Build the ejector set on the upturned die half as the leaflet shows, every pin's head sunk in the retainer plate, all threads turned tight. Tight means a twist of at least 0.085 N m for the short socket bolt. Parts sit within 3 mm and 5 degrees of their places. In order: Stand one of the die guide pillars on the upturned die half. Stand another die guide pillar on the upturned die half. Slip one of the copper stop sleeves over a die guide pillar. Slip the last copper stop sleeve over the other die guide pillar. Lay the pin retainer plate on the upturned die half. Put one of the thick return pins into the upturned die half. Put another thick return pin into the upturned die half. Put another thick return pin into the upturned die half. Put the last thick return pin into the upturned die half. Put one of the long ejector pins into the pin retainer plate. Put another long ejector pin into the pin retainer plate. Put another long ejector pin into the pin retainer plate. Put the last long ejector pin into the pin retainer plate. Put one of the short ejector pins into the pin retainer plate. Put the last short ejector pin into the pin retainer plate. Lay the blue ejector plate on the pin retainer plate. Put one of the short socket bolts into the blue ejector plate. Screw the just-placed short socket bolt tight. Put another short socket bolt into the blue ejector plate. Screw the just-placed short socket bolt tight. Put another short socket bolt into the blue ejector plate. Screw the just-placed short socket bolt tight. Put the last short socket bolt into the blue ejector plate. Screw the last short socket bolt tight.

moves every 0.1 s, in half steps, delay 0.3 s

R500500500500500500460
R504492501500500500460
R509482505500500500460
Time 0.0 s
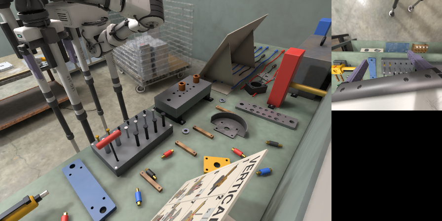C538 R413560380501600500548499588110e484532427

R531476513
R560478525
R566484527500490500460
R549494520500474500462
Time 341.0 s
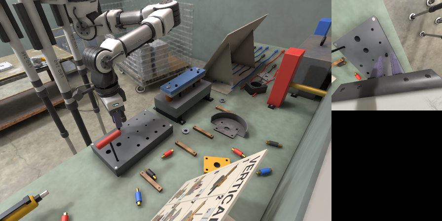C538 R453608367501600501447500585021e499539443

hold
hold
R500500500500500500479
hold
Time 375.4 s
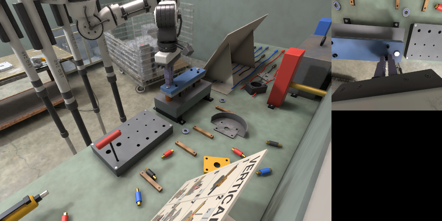C538 R498590405501600501439501421008e496531495

R502498501500584500500
R502498501500558500500
R502498501500542500500
R502498501500538500500
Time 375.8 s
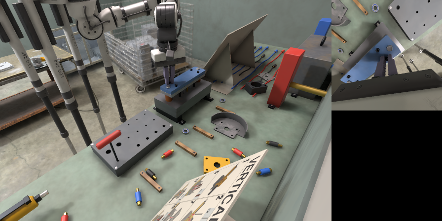C538 R498590405501600501400501492008e496535495

R502498501501536498500
R502498501501542498500
R502498501500568500500e503516497
R502498501500590500500
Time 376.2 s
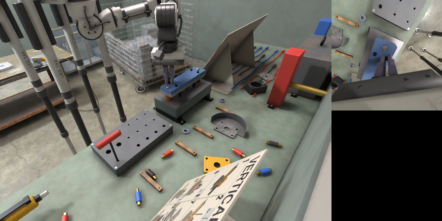C538 R498590405500600501402500520008e497536495

R502498501500580500500
R502498501501556498500
R502498501501542498500
R502498501500538500500
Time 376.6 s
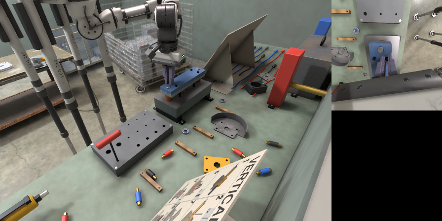C538 R498590405500600501421500562008e497539495

R502498501500538500500
R500500500500496500500
hold
hold
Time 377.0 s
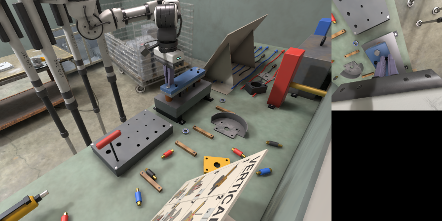C538 R498590405500600501444499583008e497540495

hold
hold
R500500500500500500510
R500500500500500500507
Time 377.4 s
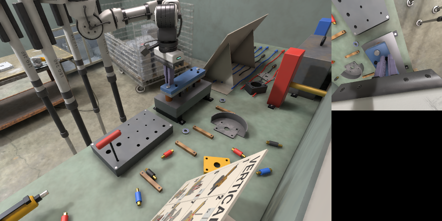C538 R498590405500600501440499580008e497540494

hold
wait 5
R498486499
R494472492500500500519
R480462465
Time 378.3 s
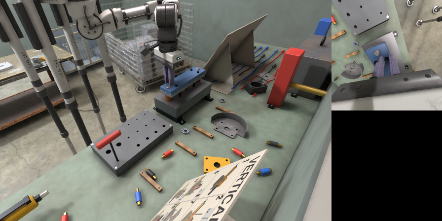C538 R498590405500600501440499580015e497540494

R463464435500498500500
R449474412500494500500
R442486401500490500500
R440492397500490500500
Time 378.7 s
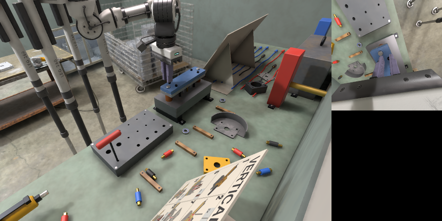C538 R495584399500600501439500579026e499536487

R439494396500492500500
R439494396500492500500
R439494396500492500500e489498386
R440494397498494499500e481498387
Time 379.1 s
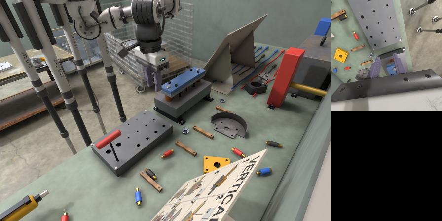C538 R481581375501600502434499575034e501531465

R440496397498494499500
R442494396498494499500
R440496397499492502500
R444502402499492502500
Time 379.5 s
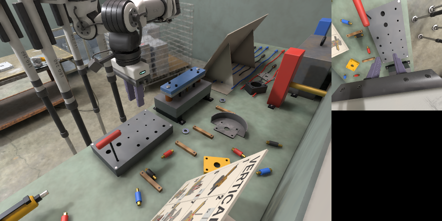C538 R471580357501600502431500572034e497530441

R450508413498494499500
R467518440498496499500
R483524470
R496518492
